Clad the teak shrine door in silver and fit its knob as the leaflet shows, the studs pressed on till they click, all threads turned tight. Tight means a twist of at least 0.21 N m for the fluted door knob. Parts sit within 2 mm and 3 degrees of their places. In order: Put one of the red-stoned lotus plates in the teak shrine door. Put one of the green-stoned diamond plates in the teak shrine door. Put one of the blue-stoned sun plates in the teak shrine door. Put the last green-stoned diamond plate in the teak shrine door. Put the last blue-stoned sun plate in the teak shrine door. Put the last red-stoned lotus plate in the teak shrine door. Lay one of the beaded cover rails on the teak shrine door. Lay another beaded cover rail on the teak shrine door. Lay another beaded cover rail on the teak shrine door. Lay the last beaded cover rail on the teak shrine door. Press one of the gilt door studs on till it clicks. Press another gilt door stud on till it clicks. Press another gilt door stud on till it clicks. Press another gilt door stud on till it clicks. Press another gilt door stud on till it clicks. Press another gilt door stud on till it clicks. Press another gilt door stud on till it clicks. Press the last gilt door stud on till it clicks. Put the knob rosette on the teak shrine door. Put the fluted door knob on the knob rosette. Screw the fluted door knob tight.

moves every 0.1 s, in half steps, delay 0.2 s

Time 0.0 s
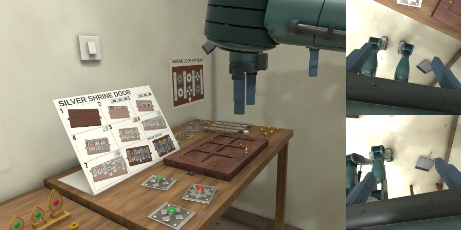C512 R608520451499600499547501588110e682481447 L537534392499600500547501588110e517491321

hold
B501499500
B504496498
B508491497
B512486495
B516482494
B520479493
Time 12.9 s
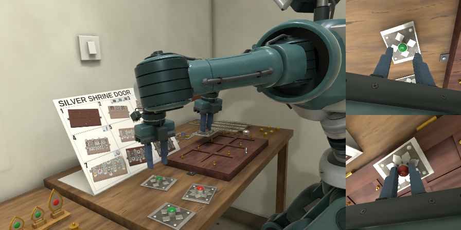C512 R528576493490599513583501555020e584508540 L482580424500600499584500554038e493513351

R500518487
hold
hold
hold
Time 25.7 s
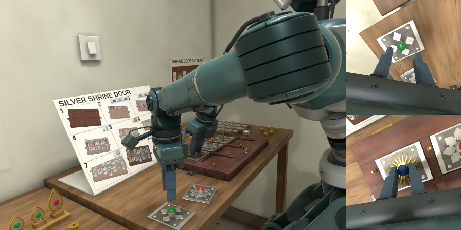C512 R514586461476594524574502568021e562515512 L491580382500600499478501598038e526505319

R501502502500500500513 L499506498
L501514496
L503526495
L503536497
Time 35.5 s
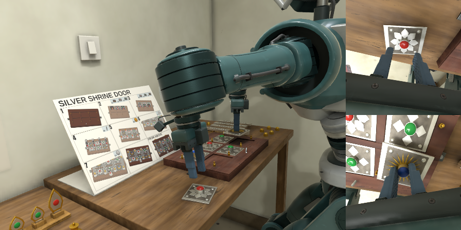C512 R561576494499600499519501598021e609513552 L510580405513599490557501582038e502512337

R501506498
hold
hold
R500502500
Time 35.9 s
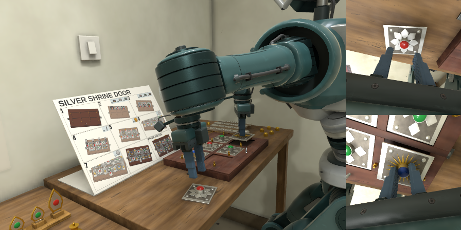C512 R564580491500600499513501599021e608515552 L510580405513599490557501582038e502512337

R500508500
R500516500498502501500
R498520499
R500520500
R500518500
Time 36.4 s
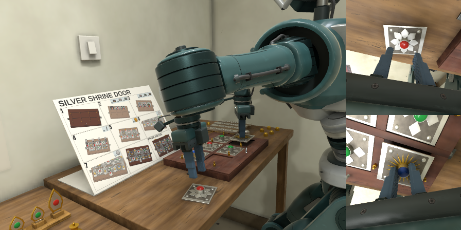C512 R564582491500600498514502599021e608516552 L510580405513599490557501582038e502512337

R500514500
R500510500
hold
hold
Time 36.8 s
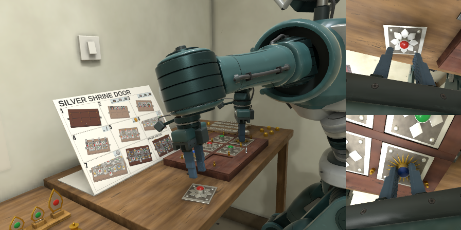C512 R564586491500600498514502599021e608519552 L510580405513599490557501582038e502512337

R500502500500500500512 L502508499
L504516499499498498500
L504526499
L504536499
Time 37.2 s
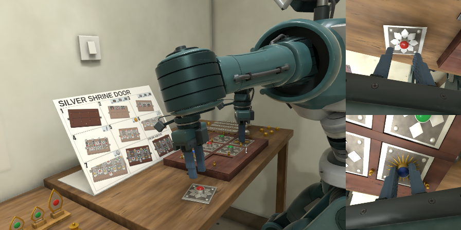C512 R564587491500600498514502599029e608519552 L510581405514599490557501582038e502512337

L502540499
R500496500 L500536500
R500480500 L500526500
R501464504500500500504 L500516500500498500463
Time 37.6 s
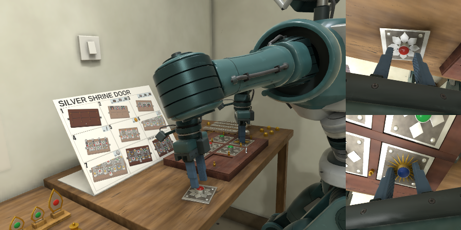C512 R564587491500600498514502599033e608519552 L511589405514598489557501582038e501514339

R505458524500502500500
R509460550500506500500 L500502500
R513476576500510500500
R514490592500512500500
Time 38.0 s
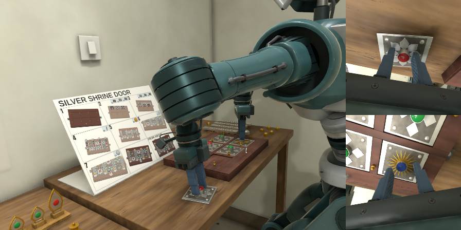C512 R564580493500600498515502599037e611515553 L511592405515598489556501583027e501515339

R516498600499516498500e585482510
R516500600501518498500 L500498500e497496505
R516500600502520499500 L500482500
R516500602500520500500 L501462504
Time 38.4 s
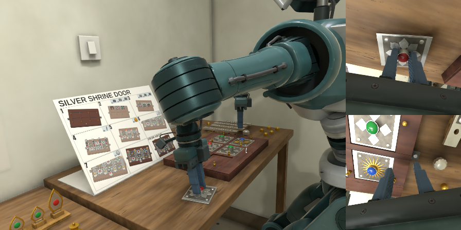C512 R567577513499600498524502597037e629511556 L511592405514598490556501583021e501515339

R518500599500520500500 L506438513500504500500
R516500600502522499500 L513424528498508501500
R516500600502522499500 L525440553498510501500
R516500600502520499500 L534466575500512500500
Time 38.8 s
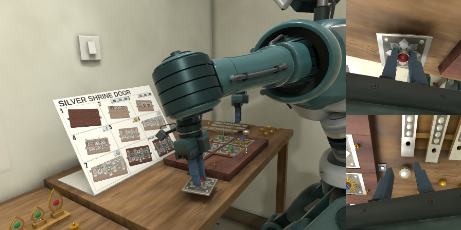C512 R571577535499600498539502592037e643510555 L512584406514598490557501582021e501513339

R516500602500520500500 L537484587500514500500
R516500602500518500500 L538496591500514500500e447510621
R516500600502516501500 L539500593500514500500
R512500595502514501500 L539500593502514499500
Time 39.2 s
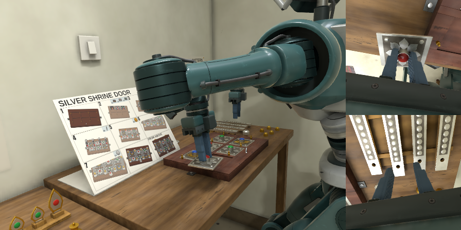C512 R576577561499600498555502584037e650510554 L519574424512598488565501576021e488515363

R509506570 L540506588502512499500
R507510544500504500500 L535512579502510499500
R505508522 L522522552
L510528524502502499500
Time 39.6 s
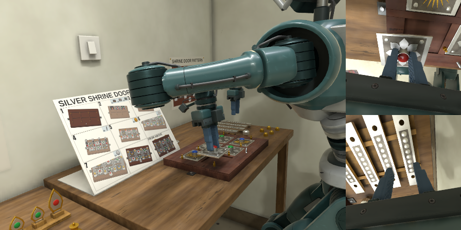C512 R578577578499600499561501579037e649510554 L527575442511598487572501570021e484517384

R499500498502500499500 L502518508
hold
R500500500 L500500500500500500500
hold
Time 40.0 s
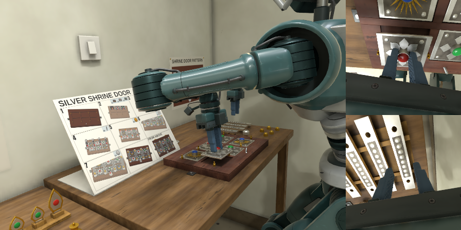C512 R579579580499600500562501578037e649511554 L531580449511599487574501568021e485520393

hold
L500504500
L500510500
L498516501
L498520501499500498500
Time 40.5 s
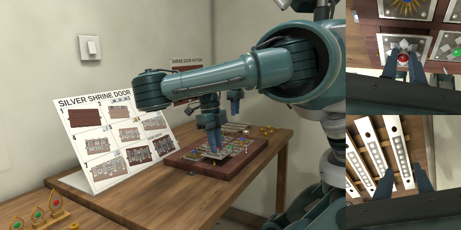C512 R579579580499600500562501578037e649511554 L531580449511599487574501568021e485521393

L500522500
L500520500
L500514500
L500510500500498500500
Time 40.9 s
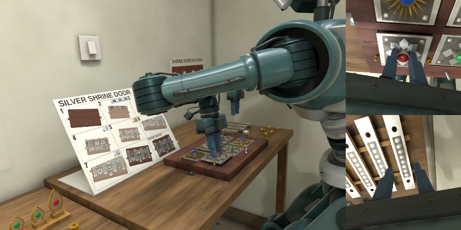C512 R579578580499600500562501578037e649511554 L531585449512598487574500568021e485523393

hold
hold
R498506501 L500502500500500500513
R498514501e494496502
